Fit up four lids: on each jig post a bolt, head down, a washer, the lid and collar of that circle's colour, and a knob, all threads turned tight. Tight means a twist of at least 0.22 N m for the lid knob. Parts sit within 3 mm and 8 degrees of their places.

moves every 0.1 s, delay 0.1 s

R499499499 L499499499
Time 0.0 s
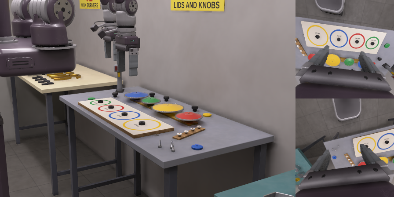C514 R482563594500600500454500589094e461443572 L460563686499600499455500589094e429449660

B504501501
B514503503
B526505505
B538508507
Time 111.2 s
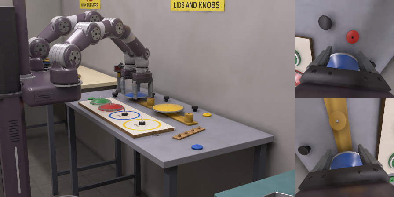C514 R493624751501600499414500449080e459529703 L476623781499600500586501550080e429521756

R496477493 L500478486
R494474482 L498476475
R492479468 L496481460
R491487457 L495488449
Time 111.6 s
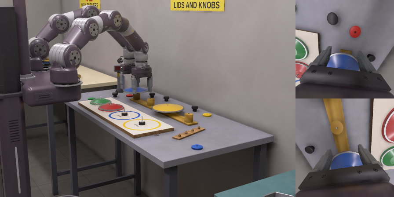C514 R492615745502600499414501449080e458520699 L475615774499600500586501550081e426514752

R490493451 L495494444
R490497451501501502500 L495497443499500499500
R490498450 L494498443
R490498451 L494498443
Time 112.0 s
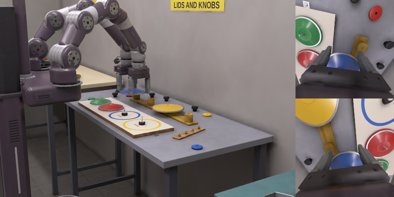C514 R489613722501600499414501449081e456507687 L472613752499600501586501550081e425507740

R490498450 L494498443
R490498450 L494498443
R490499450 L495498443
R490499451 L495498444
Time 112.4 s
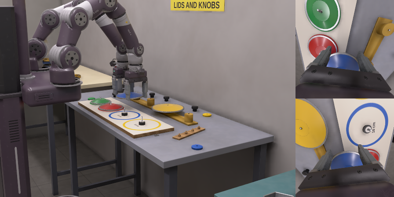C514 R486613699501600500414501449081e454499675 L468613729498600501586501550081e423504727

R490500450 L494499443
R490501451 L494500444
R491506456 L495505449
R492512462 L496510456
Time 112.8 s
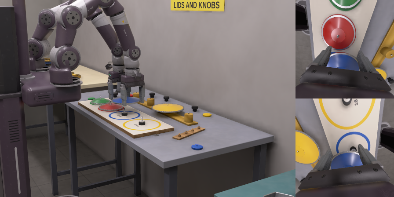C514 R483614677501600500414501448081e453494663 L465614706498600502586500550081e422503715

R494513477 L499511470
R495511491 L500509484
R496507499 L501506492
R497503502 L502502495
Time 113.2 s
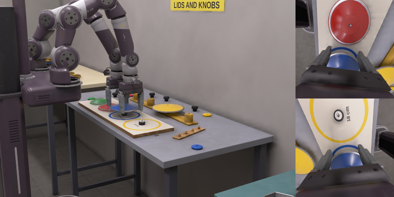C514 R482619667501600500414500448081e456496658 L464619697498600502586501550081e423506708

hold
hold
hold
R497501503 L502499496
R498503503 L502502496
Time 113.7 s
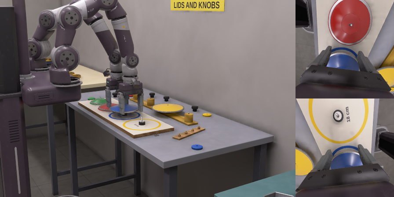C514 R482620667501600499414500448081e457497658 L464620697498600501586501550081e424507707

R498505503 L503504497
R498506503 L502504497
R497504503 L502502497
hold
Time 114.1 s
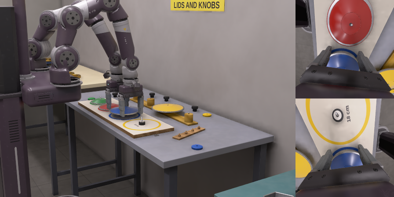C514 R482623667501600499414500448081e459499659 L464622697498600501586501550081e425509707

hold
hold
R497503503 L502501496
R498507503 L502505496
R498507503 L502506496
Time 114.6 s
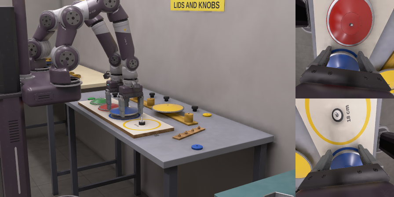C514 R482623667501600499414500448081e460500659 L464623697498600501586501550081e425509707

R498506503 L502505497
R497503504 L502502497
R498501503 L502500497
R499500501 L501498498
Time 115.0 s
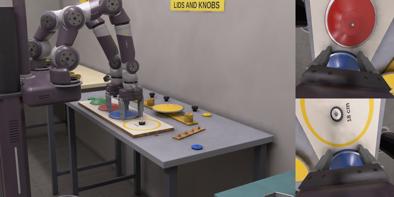C514 R482626667501600499414500448081e462502660 L464626697498600501586501550081e426511707

R499499500 L500498500
R500498499 L499498502
R500498498 L498498503
R500494498 L497494502
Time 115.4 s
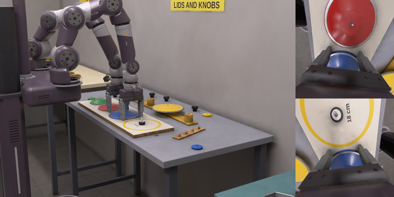C514 R482627666500600500414500449080e462502659 L464626697500600500586500550080e426511707

R499488499 L498489501
R499482500 L499482500
R498478501 L499478500
R498475501 L498476500
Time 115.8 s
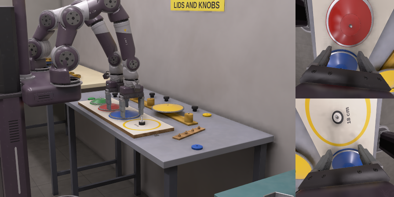C514 R483622666500600500414500449080e459499658 L464621697500600500586500550080e424508708

R499475500 L498476500
R499484500 L499485500
L499495501
L500499501
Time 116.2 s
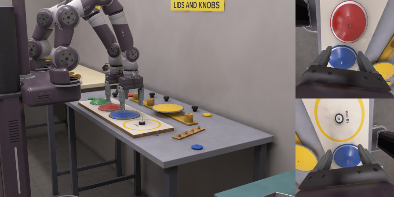C514 R482613666500600500414500449080e453493655 L464613697500600500586500550080e420502709

hold
hold
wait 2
R498499501 L498500501
hold
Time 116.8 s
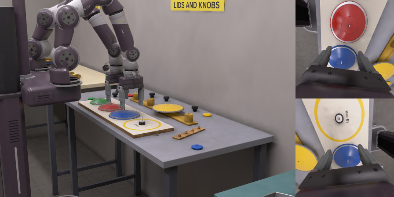C514 R482613666500600500414500449080e453493656 L464613697500600500586500550080e420502709

hold
hold
B500496500
B500484500
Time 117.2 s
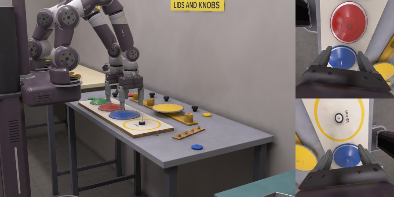C514 R482613666500600500414500449080e453493656 L464613698500600500586500550080e420502709

B500468500
B500456500
B500451500
B500453500
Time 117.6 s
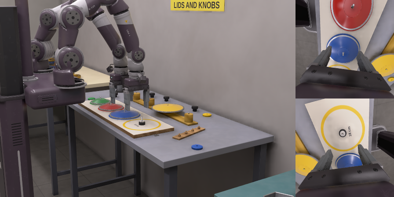C514 R490613653500600500414500449080e459493645 L472613685500600500586500550080e427502699

R498498502 B500462500
B500477500
hold
hold
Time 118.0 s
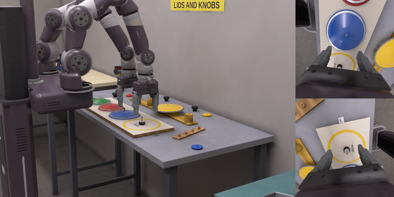C514 R498613641500600500414500449080e468492631 L480613672500600500586500550080e435502685

hold
hold
hold
hold
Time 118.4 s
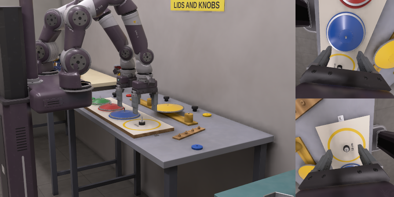C514 R497613642500600500414500449080e468493631 L479613673500600500586500550080e435502685

hold
hold
R506499509 L506499510
R516499517 L515499520
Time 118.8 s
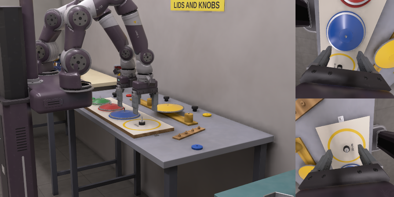C514 R498613642500600500414500449080e468493631 L479613674500600500586500550080e435502685

R526499527 L524499531
R532499535 L529500539
R535499539 L532500544
R536499539 L533499545
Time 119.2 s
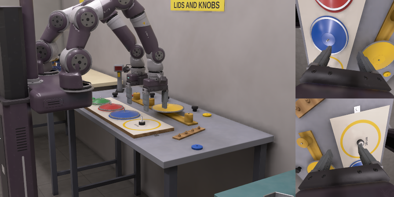C514 R510613655499600499414499449080e474496637 L491613688499600499586501550080e441506692

R536499539 L533499545
R536500539 L533500544
R534503537 L531503542
R530506532 L528505537
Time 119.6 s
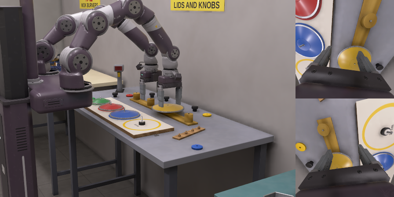C514 R526613672499600499414499449080e482505647 L506613707499600499586501550080e448514702

R520508522 L519507525
R510508511 L508507512
R503505504 L502504504
L500502501
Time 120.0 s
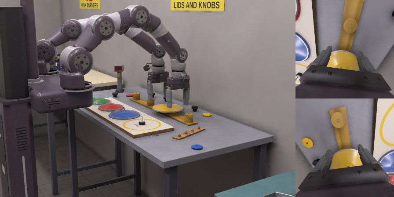C514 R534617681499600499414499449080e488514652 L513617717499600499586501550080e453523709

R499500500
hold
hold
hold
R499506500 L499506499
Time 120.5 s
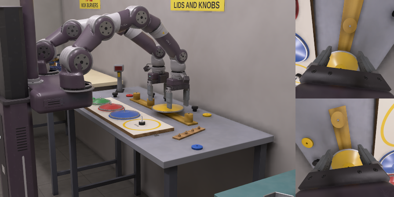C514 R534618681500600500414500449080e488515653 L513617717500600500586501550080e454524709

R500512499 L499513499
R500514499 L499514500
R499511500 L499511500
R499506500 L499506500
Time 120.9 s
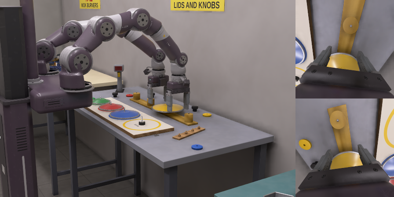C514 R534622680500600500414500449080e490518653 L513622717499600500586501550080e455527709

R498502500 L499502500
R497500502 L500500498
R497499504 L501499496
R497499504 L501499496
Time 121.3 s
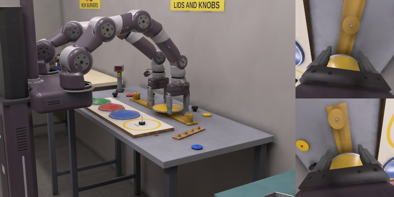C514 R534624681500600500414500449080e490519654 L513624716500600500586501550080e455528709

R497499503 L501499497
R497499503 L501499496
R497497503500500500500 L501497496
R497491503 L501491496
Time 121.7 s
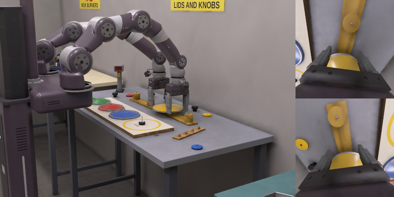C514 R534624681500600499414500449080e490519654 L514624716499600500586501550080e456529708

R496483502 L500483495
R492477495 L495477488
R487475486 L491476479
R480480473 L484481466
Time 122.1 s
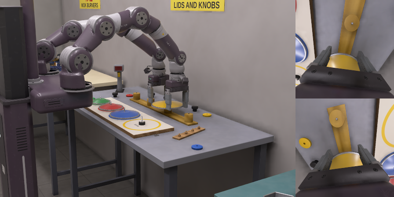C514 R533618680501600498414500449080e488514653 L513618714499600501586501550080e454524707

R474488463 L478488456
R471494459 L475493452
R471497458 L475496451
R471499458 L475498451
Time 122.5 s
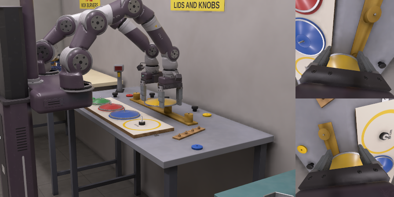C514 R524613664501600499414501449080e481503643 L503613698499600501586500550081e448514698

R471499458 L475498451
R471499458 L475498451
R471501458 L475500452
R473507462 L478506456
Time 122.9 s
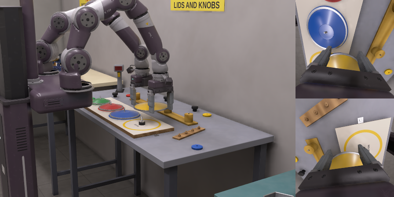C514 R513613644501600499414501448081e475497633 L492613679499600502586500551081e443508687

R477512468 L481511462
R484513481 L489511475
R491511493 L496509487
R495507500 L500505493
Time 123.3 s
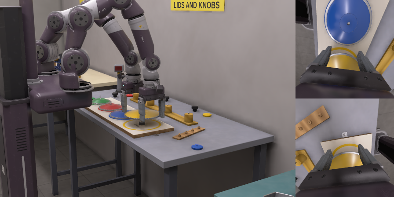C514 R504618630501600500414501448081e475496626 L484618664499600502586500551081e440509679

R497503502 L501501496
L501499496
hold
hold
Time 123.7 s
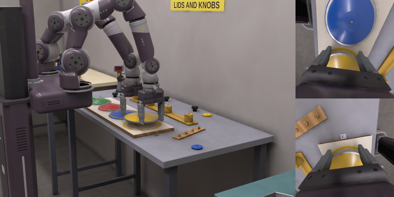C514 R504620629501600499415500448081e476498625 L483620664498600501586501551081e441510678

hold
R498501503 L502500496
R498503502 L502502496
R498505502 L502503496
R497506503 L502503496
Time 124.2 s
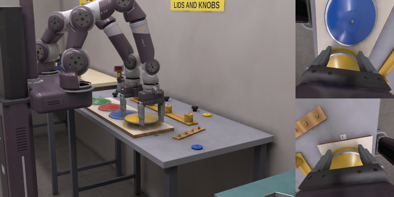C514 R504621629501600499415500448081e477498625 L484621663498600501586501551081e441511678

R497504503 L502501496
hold
hold
hold
R497503503 L502502496
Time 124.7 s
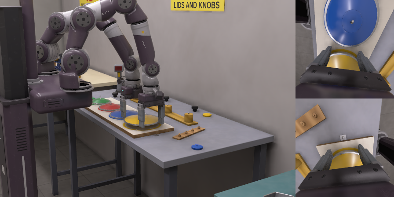C514 R504623629501600499415500448081e478500626 L483623663498600501586501551081e442512678

R498507503 L502506496
R498507503 L503506496
R498506503 L502504496
R497503503 L502502496
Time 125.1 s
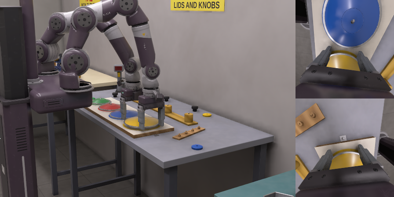C514 R504625629501600499415500448081e480502626 L484625663498600501586501551081e443514677

R497501502 L501500497
R498500501 L500498498
R499499500 L499498500
R500499498 L499498502
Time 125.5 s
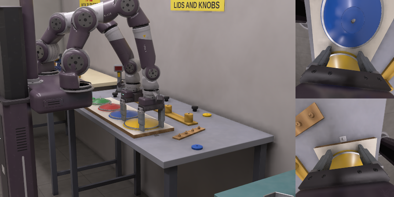C514 R504627629501600499414500448081e481503626 L484626663499600501586501551081e443514677

R500498498 L498498503
R500493499 L498494502
R499488499 L498488501
R498483500 L498482500
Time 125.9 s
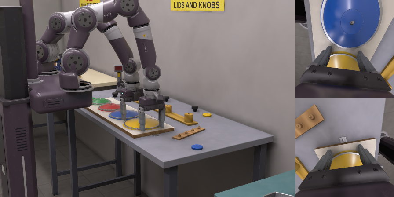C514 R505626628500600500414500449080e480502625 L484625664500600500586500550080e442513678

R499477500500500500477 L498478500500500500477
R499474500 L499476501
R498475500 L499477501
R499484501 L499486500
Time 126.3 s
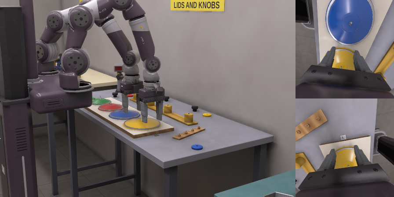C514 R504617628500600500414500449057e474496624 L483616664500600500586500550057e439507679

hold
hold
hold
hold
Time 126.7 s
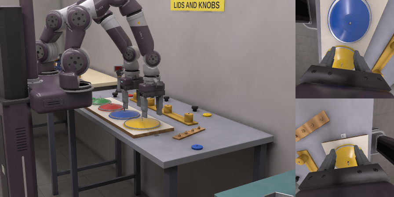C514 R505613628500600500414500449057e472493624 L483613664500600500586500550057e437506680

R498499500
hold
hold
B501500500
